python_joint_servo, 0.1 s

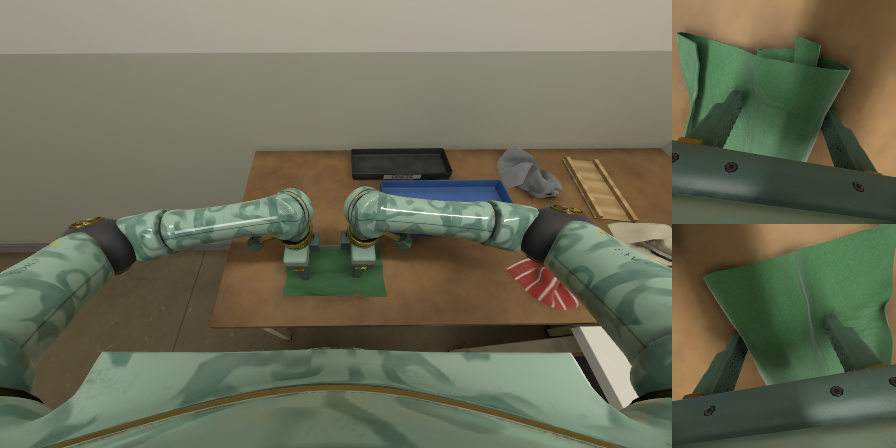R joints 63 24 -86 109 90 -107 28, 372 -51 16, 2 4 -100, -100 0 -2, 80. L joints 59 29 -82 113 89 -109 25, 367 76 14, 1 -5 -100, 100 -1 1, 79. Torso joints 325. Base. Head 0 58. Camera 140 0 546, 53 0 -85, 0 -100 0
right.servo_j([1.096, 0.421, -1.498, 1.910, 1.566, -1.868, 0.485])
right.gripper.move(0.080)
left.servo_j([1.029, 0.503, -1.432, 1.969, 1.557, -1.895, 0.436])
left.gripper.move(0.079)
torso.move(0.325)
base.move(0.000, 0.000, 0.000)
head.move(0.002, 1.012)

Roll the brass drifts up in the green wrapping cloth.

right.servo_j([1.096, 0.423, -1.501, 1.919, 1.567, -1.871, 0.494])
right.gripper.move(0.086)
left.servo_j([1.026, 0.506, -1.436, 1.980, 1.554, -1.896, 0.445])
left.gripper.move(0.085)
head.move(0.003, 1.012)
